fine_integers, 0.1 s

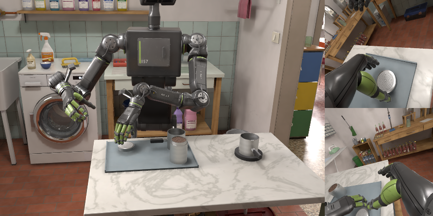R 477 -266 207, 12 83 -55, 99 -14 0, 87, tips 15 -5 125, 21 96 127, 4 99 125, -12 99 122, -27 98 106. L 418 -124 63, 0 0 -100, -83 55 0, 89, tips 15 6 125, 21 -99 125, 4 -98 126, -13 -100 121, -28 -98 106. Base. Camera 1749 23 683, -94 1 -34, 1 100 2
47656,-26554,20734,-17515,-15294,-9466,8740,1502,-496,12482,2056,9582,12707,428,9907,12524,-1240,9938,12160,-2747,9766,10580,41829,-12375,6347,14873,-27624,14,8932,1492,555,12480,2092,-9910,12547,394,-9843,12552,-1265,-9952,12143,-2757,-9816,10558,0,0,0

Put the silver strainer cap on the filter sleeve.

47668,-26600,20725,-17516,-15297,-9466,8756,1509,-550,12511,2088,10010,12525,428,9928,12523,-1243,9922,12162,-2827,9898,10456,41854,-12324,6199,14884,-27616,81,8858,1490,480,12478,2060,-9874,12547,397,-9872,12551,-1272,-10013,12149,-2738,-9957,10535,4,8,0
